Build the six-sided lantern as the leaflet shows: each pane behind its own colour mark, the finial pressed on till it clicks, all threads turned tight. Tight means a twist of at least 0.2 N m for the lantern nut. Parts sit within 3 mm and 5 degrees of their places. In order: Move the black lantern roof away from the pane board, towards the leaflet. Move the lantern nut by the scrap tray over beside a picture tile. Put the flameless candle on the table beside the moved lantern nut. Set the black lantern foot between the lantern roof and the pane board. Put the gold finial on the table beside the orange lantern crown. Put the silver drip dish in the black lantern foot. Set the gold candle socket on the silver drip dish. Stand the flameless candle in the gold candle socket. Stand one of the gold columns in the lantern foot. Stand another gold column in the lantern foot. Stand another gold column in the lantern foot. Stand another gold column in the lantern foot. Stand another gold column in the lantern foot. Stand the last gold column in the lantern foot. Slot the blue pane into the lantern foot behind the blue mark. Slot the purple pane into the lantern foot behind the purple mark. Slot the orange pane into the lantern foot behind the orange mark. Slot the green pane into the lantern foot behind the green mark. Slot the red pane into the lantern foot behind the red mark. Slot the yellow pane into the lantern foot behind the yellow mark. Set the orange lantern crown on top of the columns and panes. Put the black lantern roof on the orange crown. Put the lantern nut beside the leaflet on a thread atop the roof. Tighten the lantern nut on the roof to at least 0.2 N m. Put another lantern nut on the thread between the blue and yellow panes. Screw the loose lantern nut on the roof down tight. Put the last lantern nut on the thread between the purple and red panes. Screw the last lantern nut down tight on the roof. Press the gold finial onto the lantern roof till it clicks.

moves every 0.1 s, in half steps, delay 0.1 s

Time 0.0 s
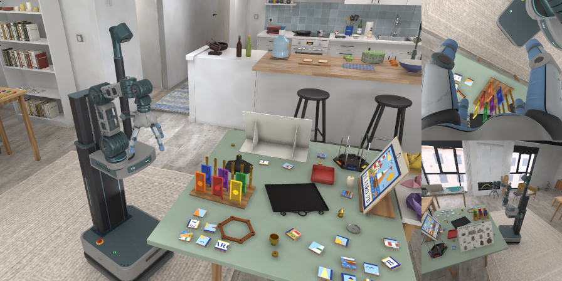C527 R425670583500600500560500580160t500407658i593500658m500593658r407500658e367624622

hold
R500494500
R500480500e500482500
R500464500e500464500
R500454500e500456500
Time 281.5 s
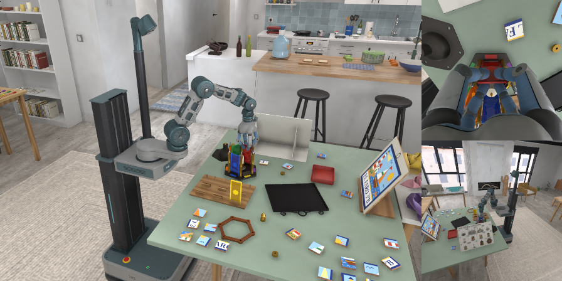C527 R551715659503600499517499401022t500480658i521500657m500520657r479500657e488620635

hold
hold
hold
hold
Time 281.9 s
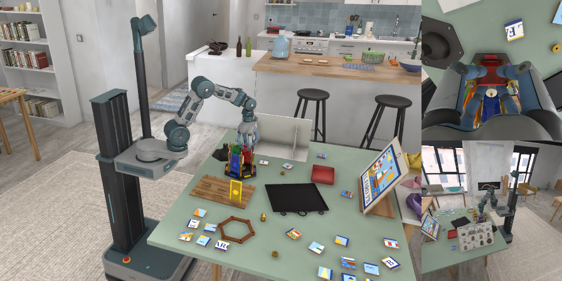C527 R551715659503600499517499401034t500473658i526500657m500527657r474500657e488620635

Rt500505500i496500500m500495500r504500500
hold
Rt500505500i496500500m500495500r504500500
Rt500505500i496500500m500495500r504500500
Rt500503500i496500500r504500500
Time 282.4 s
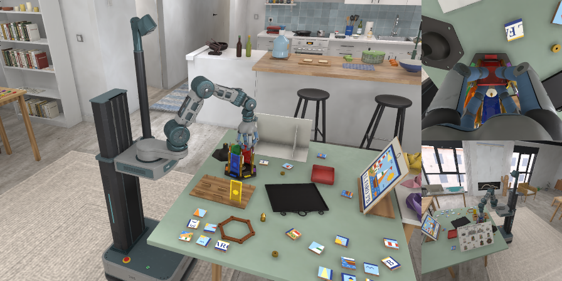C527 R551715659503600499517499401022t500480658i522500657m500521658r478500657e488620635

Rt500503498i496500498m500495498r504500498
Rt500501500i498500500m500499500r502500500
hold
hold
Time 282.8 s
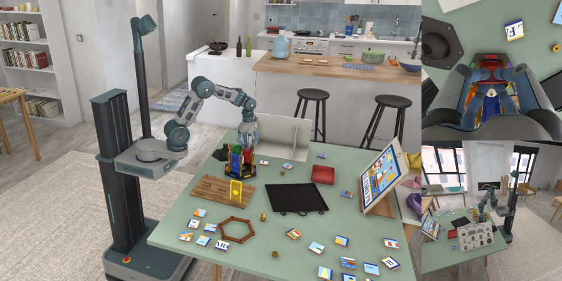C527 R551715659503600499517499401017t500482657i519500657m500518657r482500657e488620635

hold
Rt500494500i506500500m500506500r494500500
Rt500492500i508500500m500508500r492500500
Rt500493500
hold
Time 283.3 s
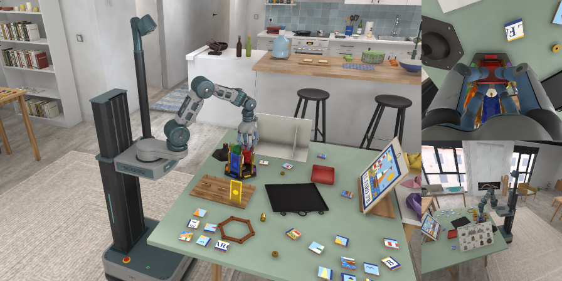C527 R551715659503600499517499401029t500476658i524500657m500524658r476500657e488620635

hold
hold
R500476500501500502500
R500448500502500506500
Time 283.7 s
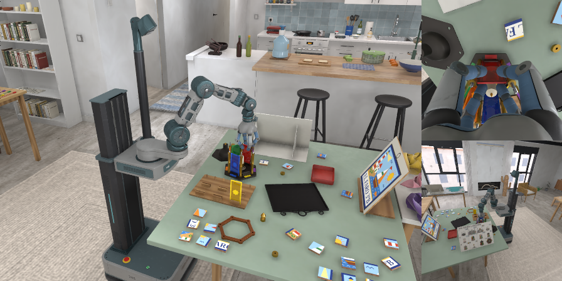C527 R551713659502600499517499401034t500474658i527500657m500526658r474500657e488619634

R499422498
R499408496t500504500i496500500m500496500r504500500
R495412483t500504498i496500498m500495498r505500498
R491430463501498502500t500503500i497500500m500497500r503500500
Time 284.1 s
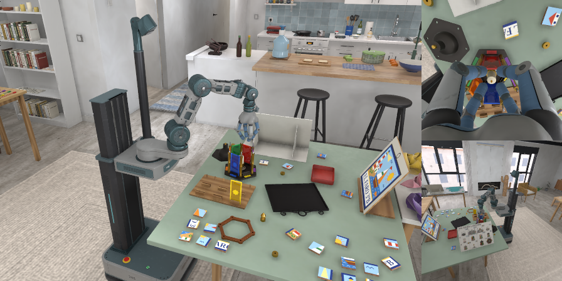C527 R550696657501600500517500401028t500477657i524500657m500524657r476500657e484616632

R487460437501496502500t500504499i495500499m500494498r505500499
R482490418500494500500t500500501i499500501m500500501r500500501
R477512409500494500500t500503498i496500498m500495498r505500498
R476524405500494500500t500499501i501500501m500502501r498500501
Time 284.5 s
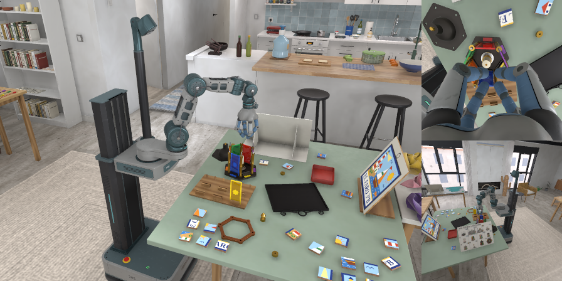C527 R547692641500600500521500402022t500479657i521500656m500521657r479500656e477614623

R475530403498492501500e476496447
R475530401498492501500t500498501
R474526399500492500500
R474524399500492500500
